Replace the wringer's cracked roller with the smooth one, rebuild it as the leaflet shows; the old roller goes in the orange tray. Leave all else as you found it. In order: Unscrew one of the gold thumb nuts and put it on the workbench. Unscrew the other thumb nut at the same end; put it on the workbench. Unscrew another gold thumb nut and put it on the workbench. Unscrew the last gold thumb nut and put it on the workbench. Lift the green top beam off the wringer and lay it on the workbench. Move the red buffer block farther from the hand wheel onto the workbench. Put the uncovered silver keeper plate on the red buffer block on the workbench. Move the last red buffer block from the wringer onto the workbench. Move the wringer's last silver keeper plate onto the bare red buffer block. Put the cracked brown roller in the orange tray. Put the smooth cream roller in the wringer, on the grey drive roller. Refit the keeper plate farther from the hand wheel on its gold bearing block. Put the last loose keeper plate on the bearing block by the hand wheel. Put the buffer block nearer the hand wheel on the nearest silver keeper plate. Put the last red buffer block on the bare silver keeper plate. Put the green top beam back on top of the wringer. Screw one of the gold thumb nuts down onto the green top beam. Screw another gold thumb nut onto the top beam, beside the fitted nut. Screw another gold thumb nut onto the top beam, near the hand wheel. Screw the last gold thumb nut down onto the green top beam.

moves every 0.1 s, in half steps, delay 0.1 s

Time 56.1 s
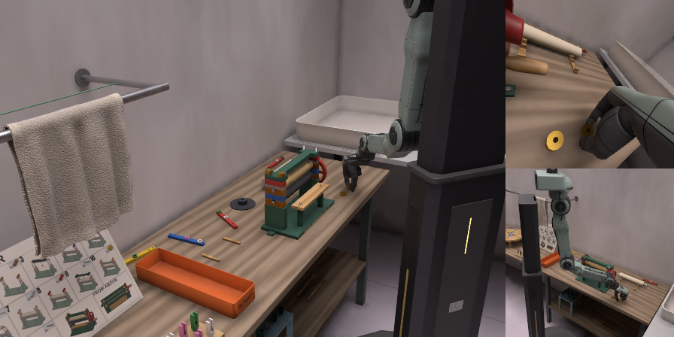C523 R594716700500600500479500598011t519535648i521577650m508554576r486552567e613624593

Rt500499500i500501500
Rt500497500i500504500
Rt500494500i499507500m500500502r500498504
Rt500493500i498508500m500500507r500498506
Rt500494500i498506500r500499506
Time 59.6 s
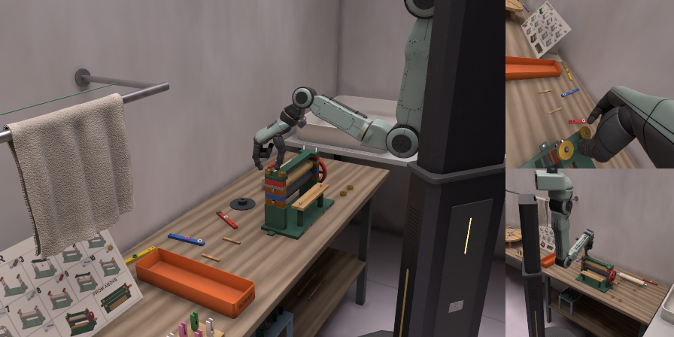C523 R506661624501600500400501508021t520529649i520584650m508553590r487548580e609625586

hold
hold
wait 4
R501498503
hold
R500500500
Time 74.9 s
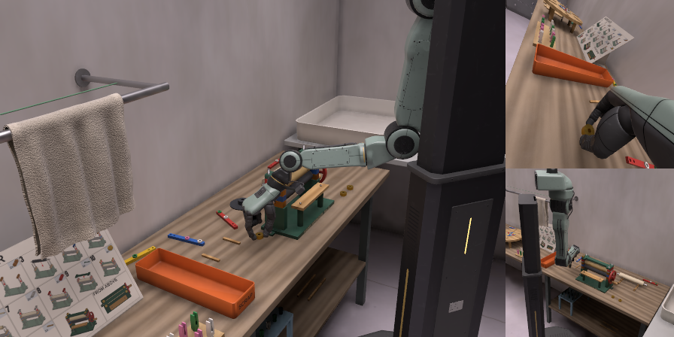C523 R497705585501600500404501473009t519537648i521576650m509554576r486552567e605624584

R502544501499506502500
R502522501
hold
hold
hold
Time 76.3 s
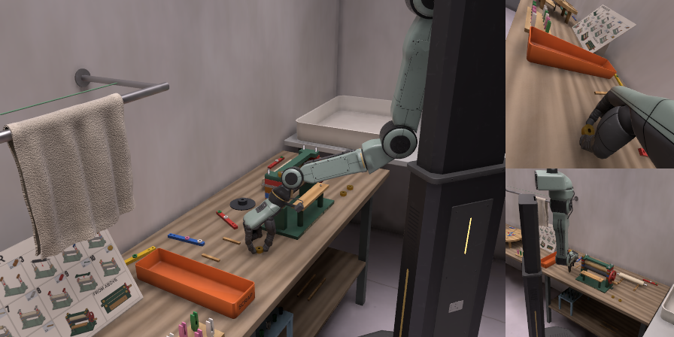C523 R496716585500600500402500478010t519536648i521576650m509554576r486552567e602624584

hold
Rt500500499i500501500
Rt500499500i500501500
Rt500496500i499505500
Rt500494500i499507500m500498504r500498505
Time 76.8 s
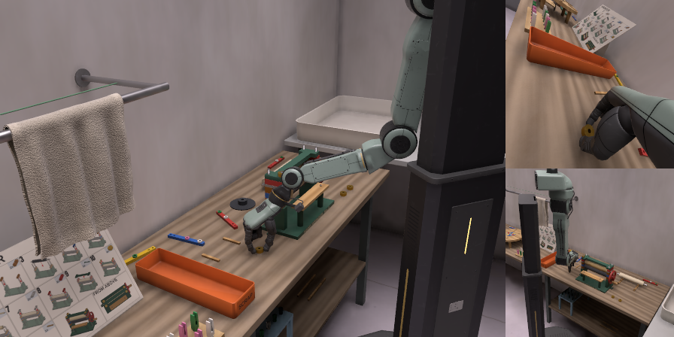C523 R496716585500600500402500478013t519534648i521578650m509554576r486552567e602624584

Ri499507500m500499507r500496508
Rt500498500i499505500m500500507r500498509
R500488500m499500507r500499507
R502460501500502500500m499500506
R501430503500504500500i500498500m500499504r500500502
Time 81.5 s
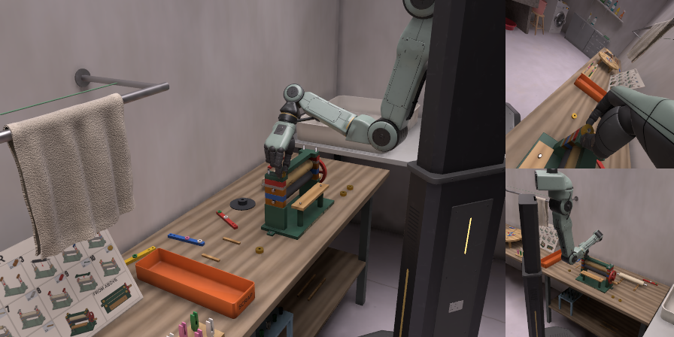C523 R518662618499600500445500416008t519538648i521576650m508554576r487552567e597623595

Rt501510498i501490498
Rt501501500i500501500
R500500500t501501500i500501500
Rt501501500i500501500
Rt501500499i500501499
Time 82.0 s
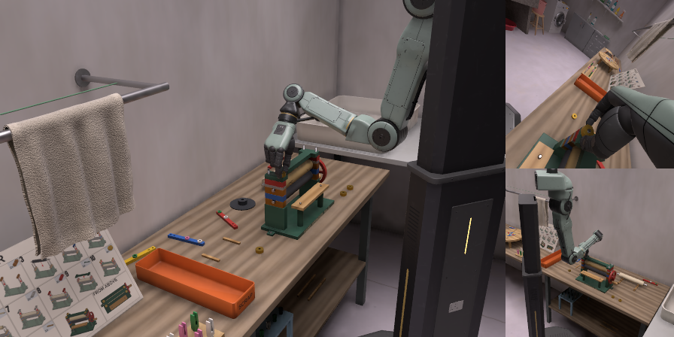C523 R518662617500600500445500417011t518535648i521578650m508554576r487552567e597623595

Rt501499499i499503499
Rt502493500i499507500m500499503r500498504
Rt502491500i499507500m500499508r500497507
Rt501495500i500503500m500498509r500497508
R500500500500506500500t500499500m500500507r500499507
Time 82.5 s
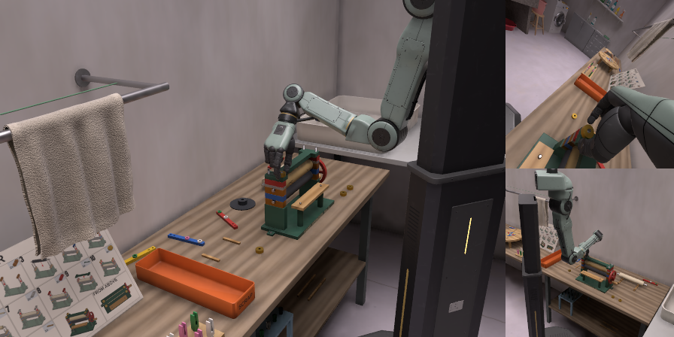C523 R518662617500600500445500417022t520527648i520585650m508552583r487549574e597623595

R500500500500534500500i500499501m500500505r500500505
R501500503500558500500r500500503
R511496506500542500500i500499500m500500503
R522494510r500500501
R533498503500502500500
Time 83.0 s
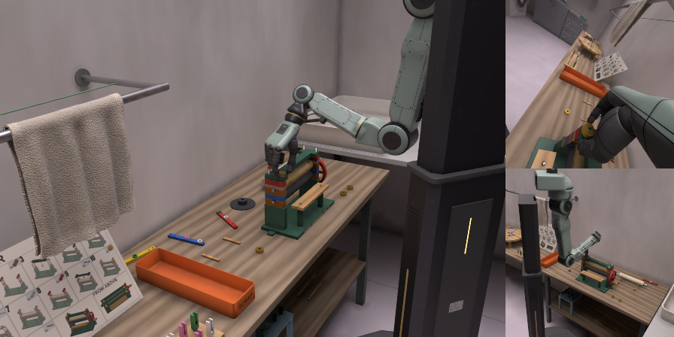C523 R520661619500600500423500436022t520528648i520586650m508552589r487548579e605624590

R544502496
R545502511i501493499
R533500533i500491499
R503498547i500492499
R471500547i499495500
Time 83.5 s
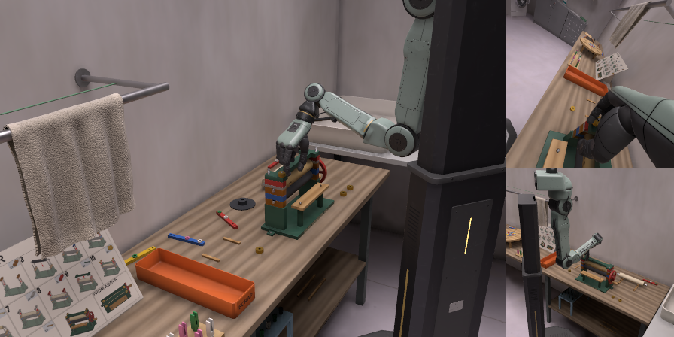C523 R528661624500600500423500436020t520528648i520582650m508552590r487548580e607624589

R454502522i500501500
R454500493
R474500464i499506501
R501500448i499508501
R533502448i499508501
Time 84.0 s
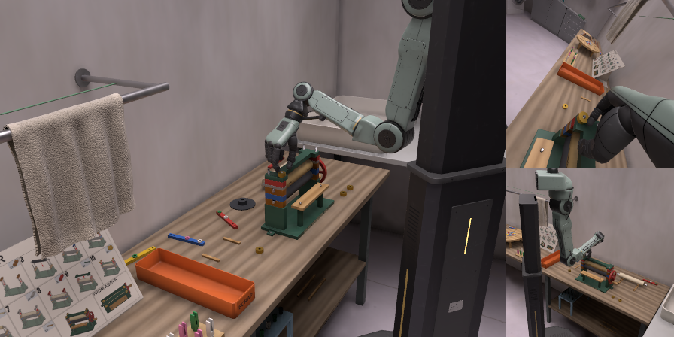C523 R518661624500600501422500437020t520528648i520583650m508552590r487548580e602623593

R553502463
R550500502i501493500
R534500535500500500500i501491499
R500502549
R471502547i499495499
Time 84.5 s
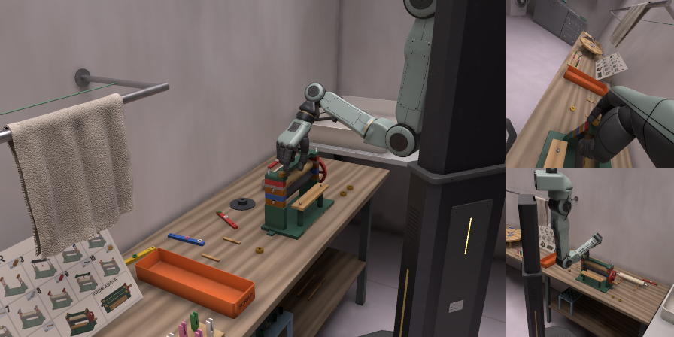C523 R528661622500600500423500436021t520528648i521585650m508552590r487548580e609624588

R454502524
R451500494
R473500463i499505501
R499500447i498508501
R531502447i498508501
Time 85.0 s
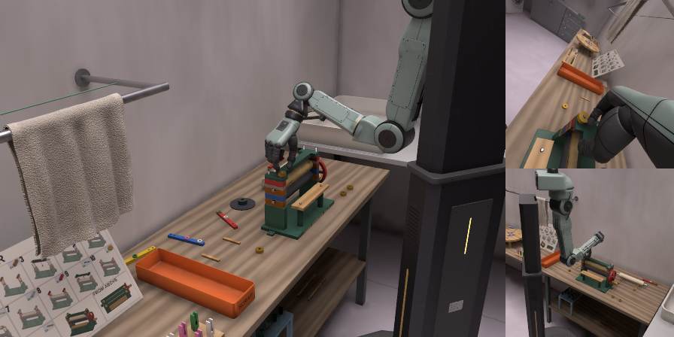C523 R518661625500600501422500438019t520528648i520581650m508552590r487548580e602624593

R554502461i499500500
R551500499i500493500
R535500533i501491499
R501502551i501493499
R470502549i500495499
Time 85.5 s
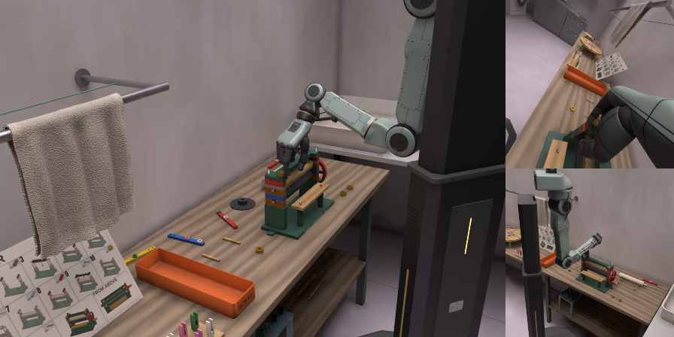C523 R528661622500600500423500436021t520528648i520585650m508552590r487548580e609625587

R452502522
R452500492i498503501
R474500464i498506501
R499500447i498509502
R529502447i498509501
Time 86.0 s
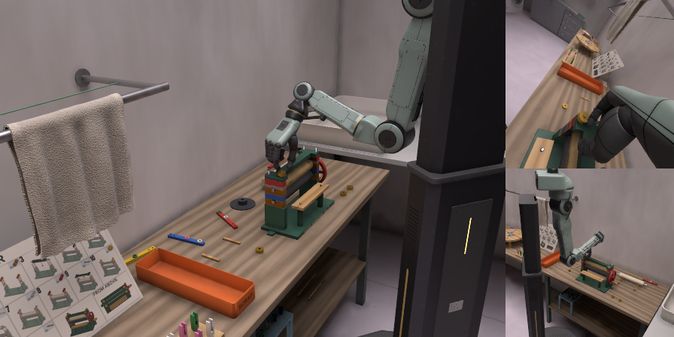C523 R518661624499600501422500438021t520528648i519585651m508552590r487548580e604624592

R555502458i499501500
R554500497i500493499
R535500533i501490499
R499502551i500493499
R468502548i500495499
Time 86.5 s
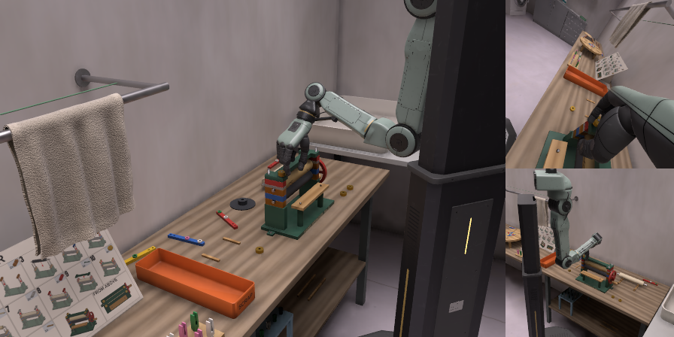C523 R528661622500600500423500436021t520528648i520585650m508552590r487548580e609624588

R454502524i499499499
R454500493i499503500
R475500462i498504501
R499500447i498507501
R531502447i498508501
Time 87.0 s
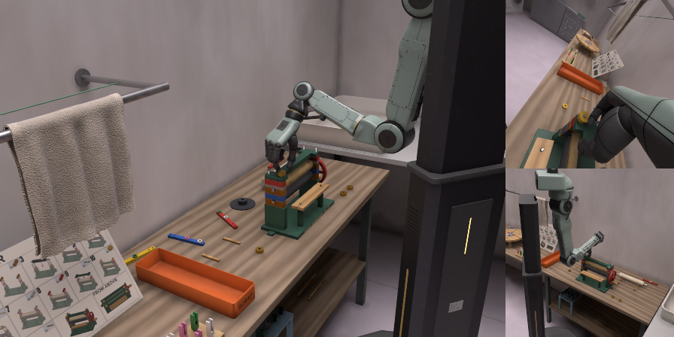C523 R519661623500600501422500438022t520528648i519587650m508552590r487548580e604624592

R554502459
R552500497i500492500
R535500533i501490499
R501502551i500493499
R468502548i500494499
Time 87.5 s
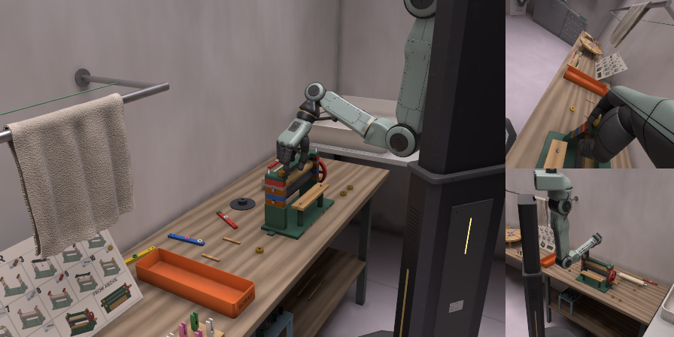C523 R528661622500600500423500436021t520528648i520584650m508552590r487548580e609624588

R452500522i499499500
R452500492
R474500464i498505501
R501500448i498508501
R531502447i498509501
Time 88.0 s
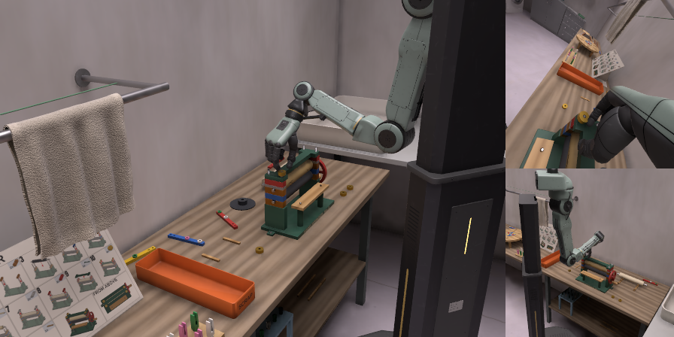C523 R518660625499600501422500438018t520528648i520579650m508552590r487548580e602624593

R553502457
R553500495i500492500
R536500531i500490499
R501502551i500493499
R470502551i500494499
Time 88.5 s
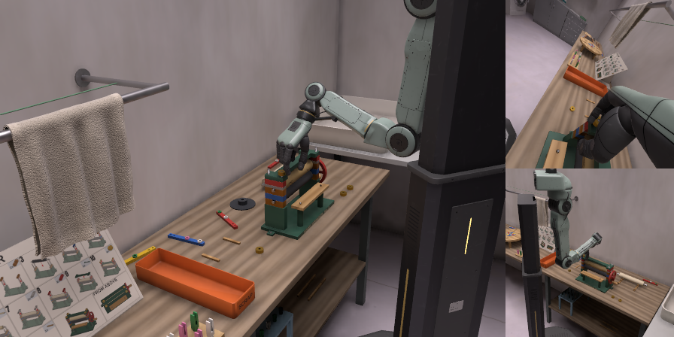C523 R528660622500600500423500437021t520528648i520584650m508552590r487548580e609624588

R452502522i499499500
R455500491
R477498462i499504501
R497498448
R500504451i499504500
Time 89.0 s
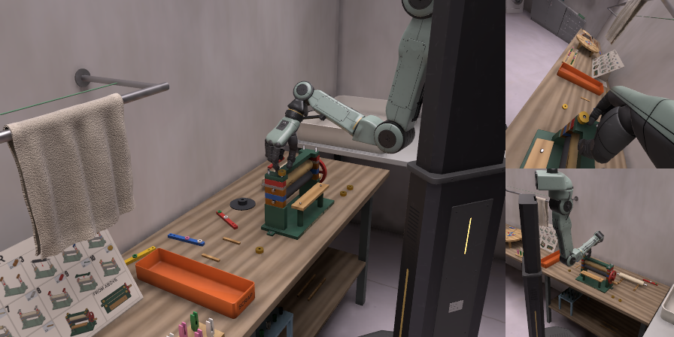C523 R518660624500600501422500437021t520528648i520584651m508552590r487548580e602624593

R495504466
R493502485i500497499
R495502496
hold
hold
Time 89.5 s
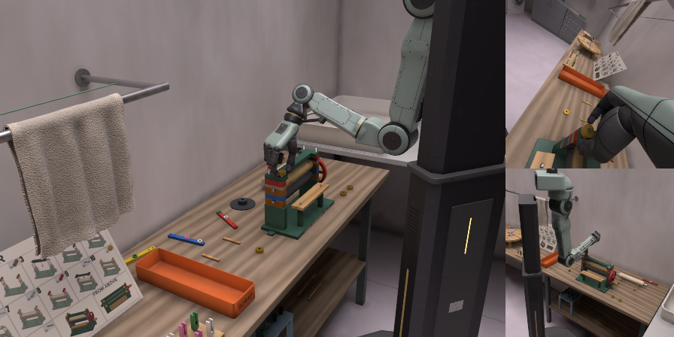C523 R517661618500600500423500437021t520528648i520584650m508552590r487548580e604624590

Ri500499500
Rt500504500i501496500
Rt500507500i501492500
R500500500t499509500i500496500
Rt500502500i500496500
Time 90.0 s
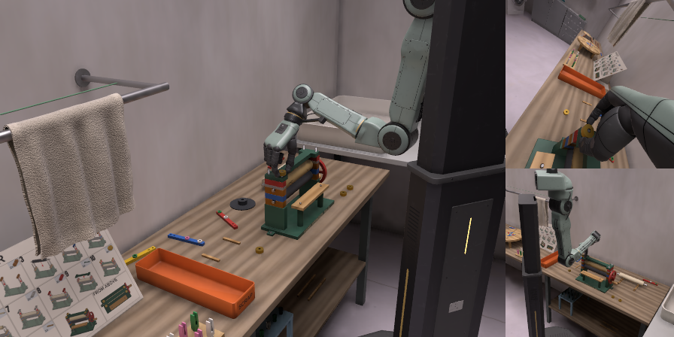C523 R518661618500600500423500437012t520534648i521578650m508552590r487548580e604624590

Rt500498500i500499500
Rt501503499i501494499m500500499r500500499
Rt501510498i502489497m500500496r500500496
R500500500500494500500t501515496i502485495
R500500500500468500500m500500496r500500496
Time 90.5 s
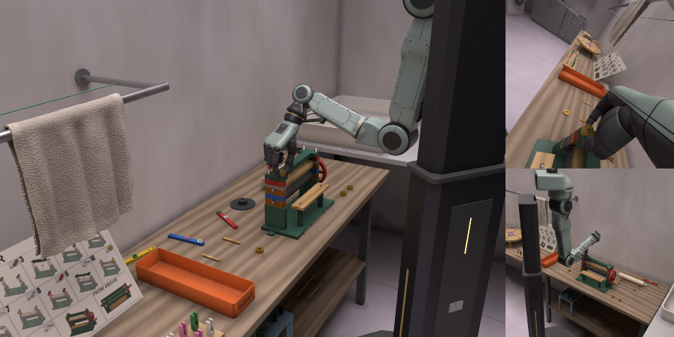C523 R518661617500600500424500435009t519536648i521575649m508552586r487549576e604624591

R500498500500444500500t501514496i502485496m500500496r500500497
R499492502500458500500t502514496m500500496r500500497
R499488502498484499500m500500496r500501497
R500490500m500500496r500501497
R503494499500500500500
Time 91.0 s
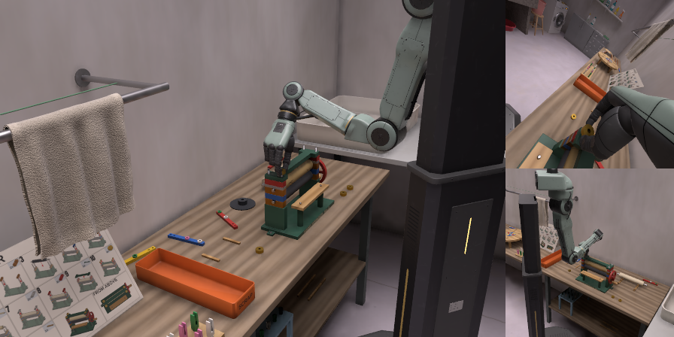C523 R517660618500600500445500417009t519536648i521575650m509552581r487549572e597622596

Rm500500497r500501497
hold
R497498501m500501498r500501498
R500480500
R499464497
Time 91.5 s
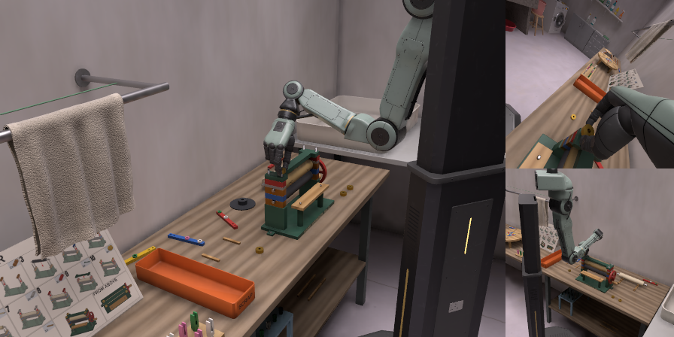C523 R518658617500600500445500417009t519536648i521575650m509553577r487551568e596622596

R493464485
R483474469
R469490443
R456506419
R447520401
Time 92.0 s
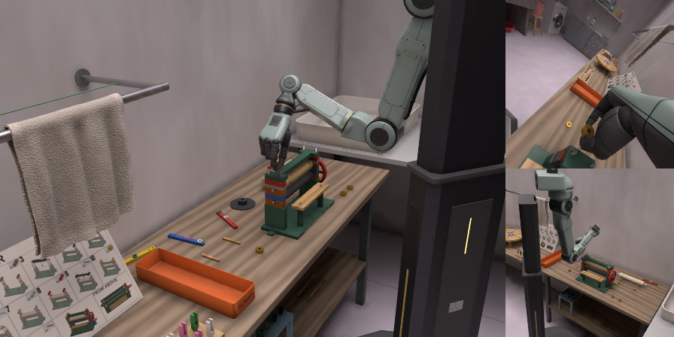C523 R512652608500600500445500417009t519536648i521575650m509553577r487551568e595622595

R446534394
R447552397
R450568406499498502500
R456584419
R464598433
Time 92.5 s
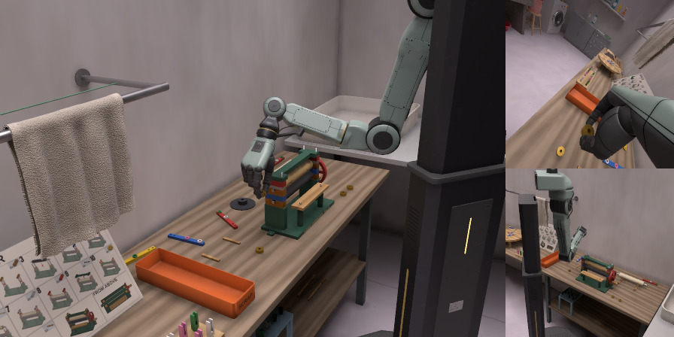C523 R497668579501600501446501416009t519536648i521575650m509553577r487551568e592622588

R472610446
R478616459
R485616471
R489612482
R494602487
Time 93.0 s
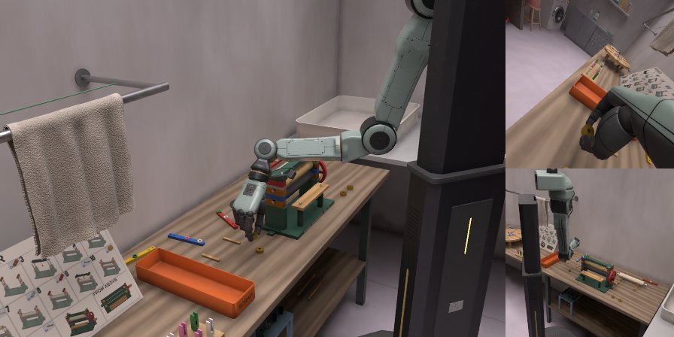C523 R492699568501600500446501416009t519536648i521575650m509553577r487551568e586621586

R498592495
R500570500
R502550501499500502500
R502526501
R501510503
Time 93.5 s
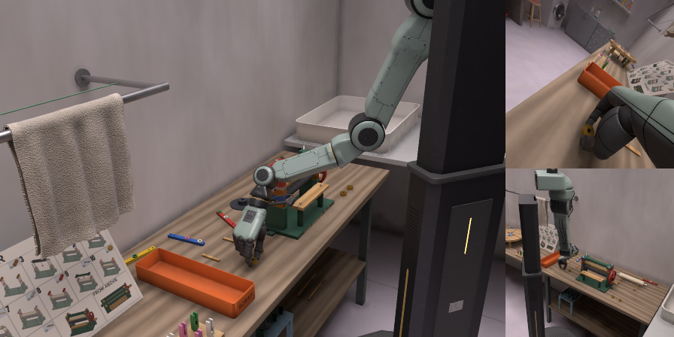C523 R491716567501600500446500416009t519536648i521575650m509553577r487551568e578618587

R499500502
hold
Rt502513497i502487496m500501499r500501499
Rt501506499i501494499
Rt500500499i500501500m500499500r500499500
Rt500500499m500499501r500499501
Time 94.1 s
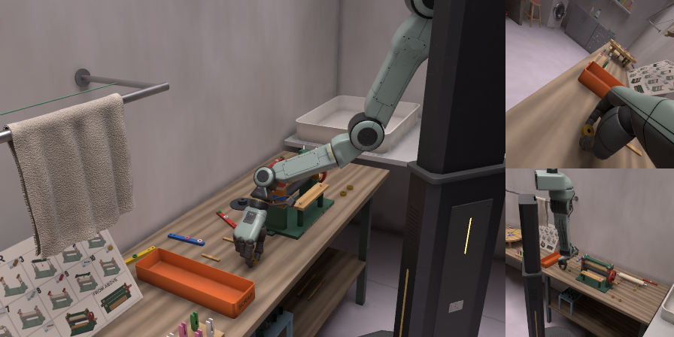C523 R491716568500600500446500416010t519535648i521575650m509554576r487552567e578618587

Rt500499500i500501500
Ri500501500
Rt500499500i500502500
Rt500497500i499504500
Ri499505500
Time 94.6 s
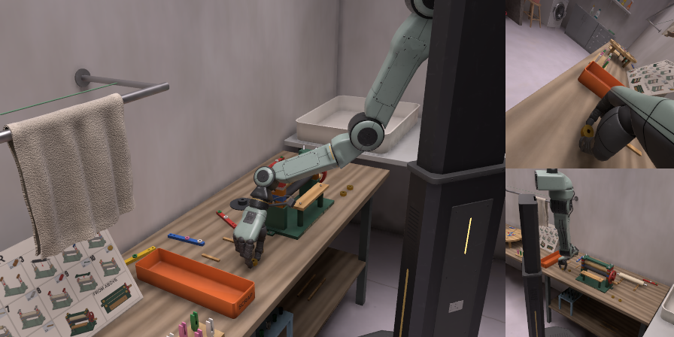C523 R491716568500600500446500416014t519533648i521578650m509553577r487551568e578618587

Rt500499500
Rt500501500
R500492500
R500478500
R500464500t500499500m500499505r500499505
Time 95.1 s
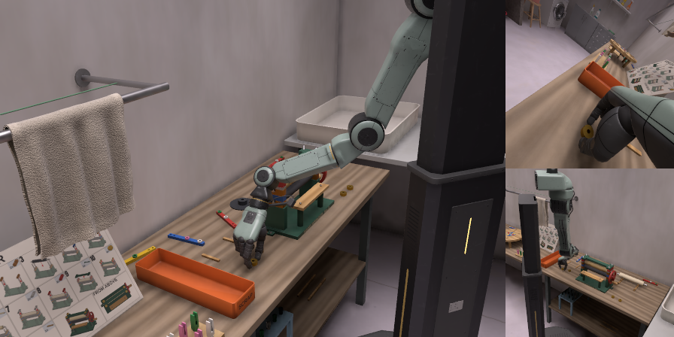C523 R491715568500600500446500416017t519532648i520582650m509553577r487551568e580619587

R502456501m500499508r500498507
R502466501t500498501m499499508r500498508
Rm499500506r500499506
Rm499501504r500500504
Rm500500503
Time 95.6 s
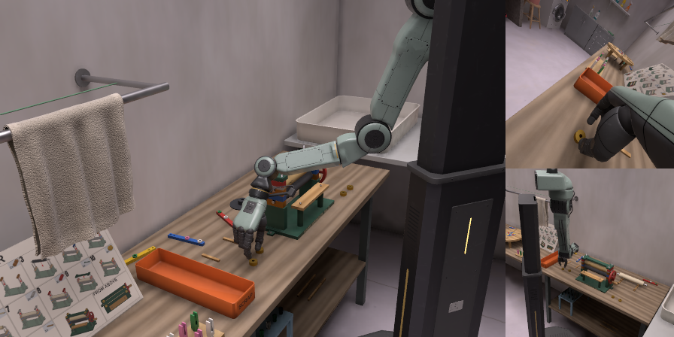C523 R491707568500600500446500416018t519530649i520583650m508552586r487548578e583620586

Rm500500502r500500501
R500498500t500498500i500504501m500500503
Rt500487502i500516503m499503519
Rt500472502i503526502m498524546
Rt501465499i507531499m498551554
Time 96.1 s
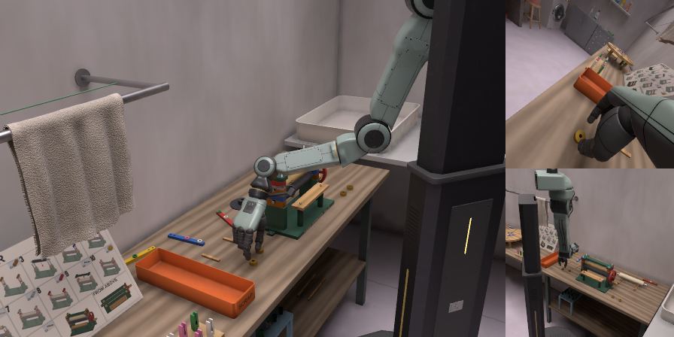C523 R491707568500600500446500416026t519526650i520590652m508551595r487548579e583620586

Rt501472496i506524496m499561536
Ri507514497m502548513
Rm503526501
hold
Rt500499500
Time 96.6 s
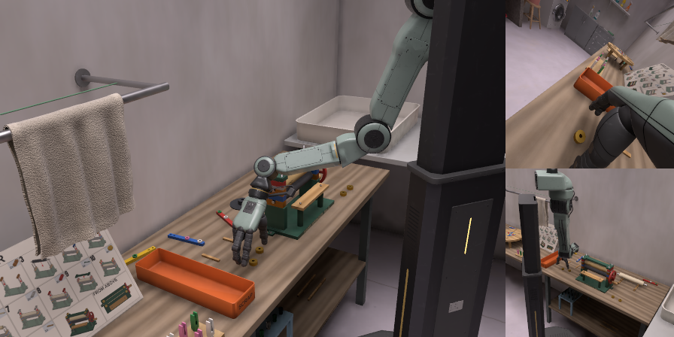C523 R491707568500600500446500416115t520488647i530624650m508624650r487548579e583620586

Rm500501500
hold
R502490501500502500500t500508501i500498500m500497500
R501460503500510500500t500511501i500494500m500493500
R504430508500518500500t500512501i501492500m500491500
R509416516500526500500t500511500i501492499m500490500
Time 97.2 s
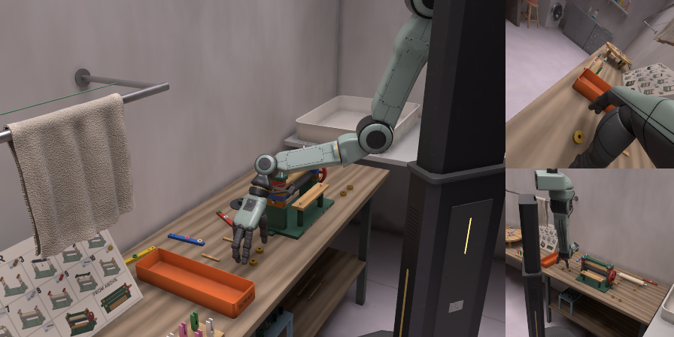C523 R491701568500600500441500419104t520496649i530619651m508621650r487548579e589621586

R513414524500530500500t500511500i500492500m500490500
R517412536500534500500t500511500i500491500m500490500
R524410553501540498500t500510500i500490500m500490500
R531414568501548498500t500511500i500489500m500489500
R540422581500552500500t500510500i500489500m500489500
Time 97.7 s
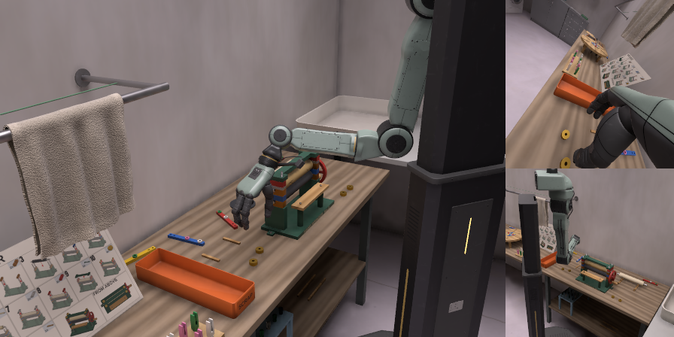C523 R495679576500600500421500439075t520512649i531605650m508606650r487548579e601624585

R546432594501556498500t500510500i500489500m500489500
R549444604501558498500t500501500i500490500m500490500
R551454609501558498500t500501500i500495500m500495500
R553464611501558498500t500502500i500496500m500496500
R554474612503558499500i500498500m500498500
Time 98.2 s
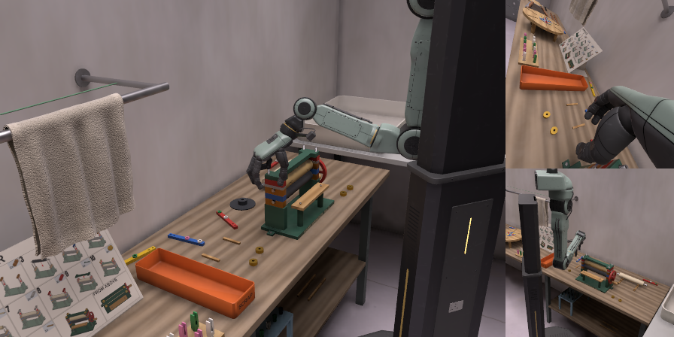C523 R509661605499600499400499492049t520522649i531589650m508590650r487548579e617625581

R556480614503556499500i500497500m500498500
R555484616501552498500t499500500i500499500
R555490616501548498500t500501500i500501500
R551496609503542497500i500501500
R546498594503534497500
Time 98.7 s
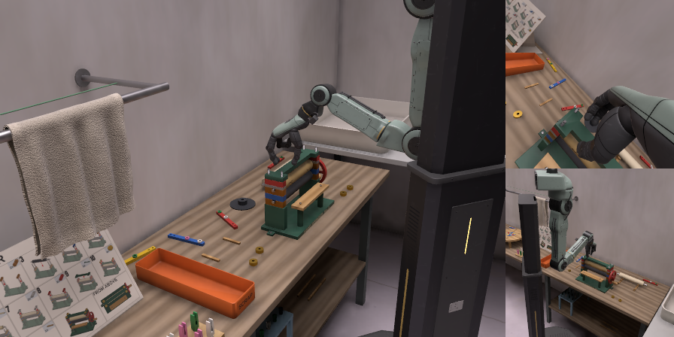C523 R524656636499600499408500540044t519524649i531587650m508587650r487548579e618625579

R535506571503524499500
R519522543503514499500m500501500
R508538520
R502548505503502499500
R502546501
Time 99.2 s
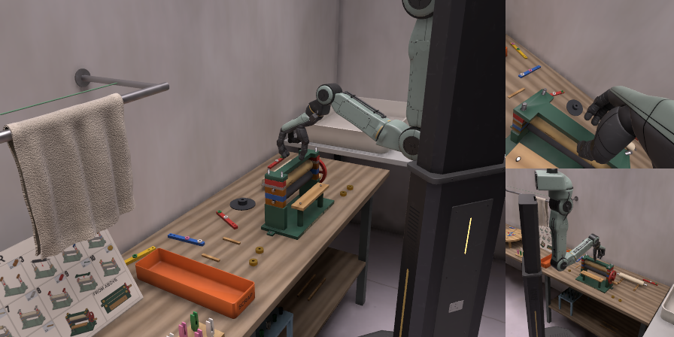C523 R530662649500600499416500554044t520525649i531588650m508588650r487548579e618625579

R500526500
hold
hold
Rt500501500i500499500m500499500
Rt500505500i500495500m500495500
Rt500508500i500492500m500492500
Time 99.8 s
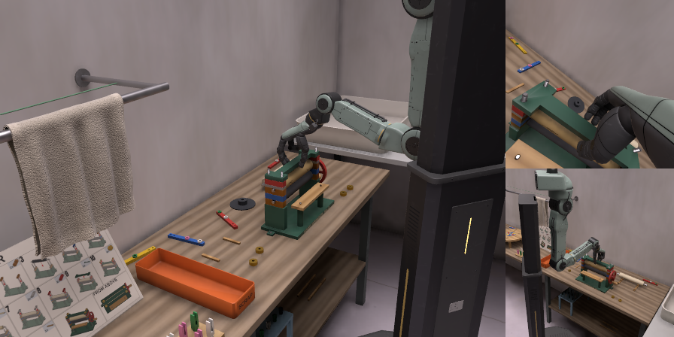C523 R530666649500600500416500554041t520526649i531586650m508586650r487548579e619625578

Rt500510500i500490500m500490500
Rt500510500i500495500m500490500
Rt500504499i500497499m500498499
Rt502527491i498487496m499489495r500500498
Rt505546478i497476491m499479489r500500496
R500498500t507554471i496471488m499473486
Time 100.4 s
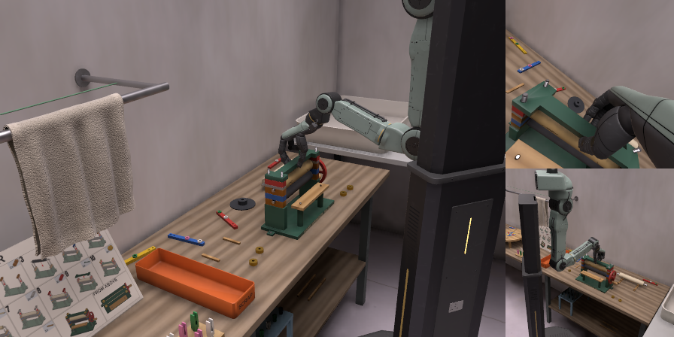C523 R530666649500600500416500554026t520534649i531579650m508579650r487548578e619625578

R500482500t507552472r500500497
R500462500t507553471i495469488m496472486r500500497
R500448500r500500497
R500446500m494472486r500501497
R500450500r500501497
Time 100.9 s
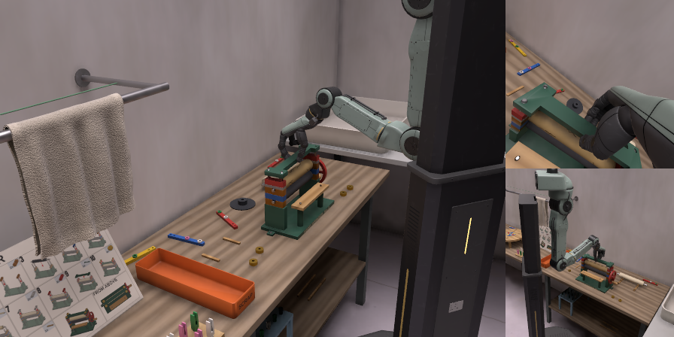C523 R530659649500600500416500554025t519536648i527580650m510580650r487548573e618625579

R499448496
R496456469t509551472i501469487m500472486r500501497
R490476437
R480498404
R475512377t513549475i499468488m494471487r500502499
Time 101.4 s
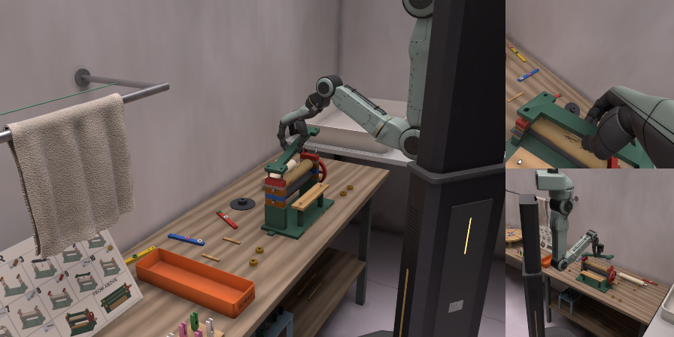C523 R529650646499600502417498555025t513538647i528581651m513581650r487550568e618625579

R476520361t515548474i498466487m493468486
R483526361
R483524378t506520488i498482492m496480491
R510494544506502496500t506517492i498486495m496483493 B500500500
R520486600i498485494m498483492
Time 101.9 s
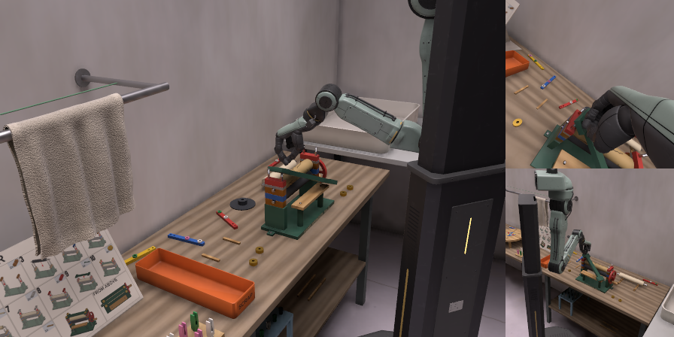C523 R523653615499600502416498555000t518562639i529565646m509569646r487552567e629624578

R519490579501504498500t506520490m501484493
Rt506520489
hold
R500498494t500476508i502508503m501507503r500496512
Rt499476508i502509503m500507503
